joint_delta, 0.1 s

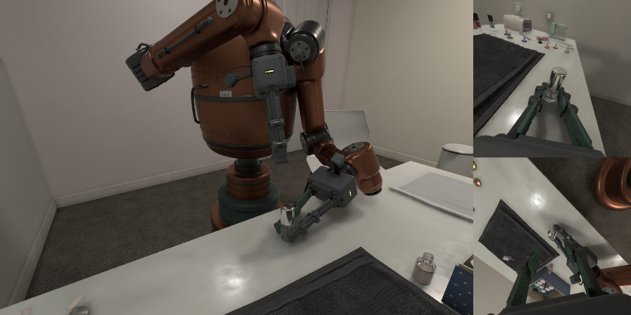R joints 88 -10 -54 71 -120 91 146, 388 352 204, 15 27 -95, -81 -52 -27, 56. L joints -22 0 38 114 -101 64 -76, 402 391 37, 87 -30 -39, -34 -94 -5, 25. Torso joints 364. Camera 798 561 367, -73 -58 -36, -61 79 -3

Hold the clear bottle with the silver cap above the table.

L489489506558494485473475
